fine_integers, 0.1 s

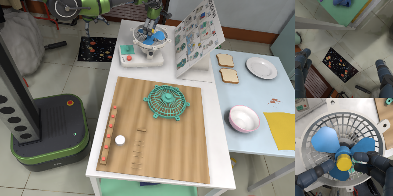R 626 -69 964, -3 -3 -100, -68 -73 4, 34, tips 0 -26 130, 12 25 131, -12 25 131. L 420 308 749, 37 11 -92, -89 -25 -39, 126, tips 0 75 145, 12 -74 147, -12 -74 147. Base. Camera 258 -885 1578, 28 55 -79, 94 -32 11
62599,-6946,96368,28827,-11370,-203,3355,0,-2574,12955,1152,2468,13057,-1151,2515,13116,41977,30752,74918,-22348,16962,-3373,12610,0,7514,14545,1152,-7405,14655,-1151,-7404,14655,0,0,0

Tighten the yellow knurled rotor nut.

62629,-6911,96486,30900,-2987,-79,3683,0,-2685,12944,1152,2632,13050,-1151,2649,13105,41992,30763,74912,-22331,16955,-3353,12610,0,7519,14542,1152,-7410,14652,-1151,-7410,14652,-3,-8,-1
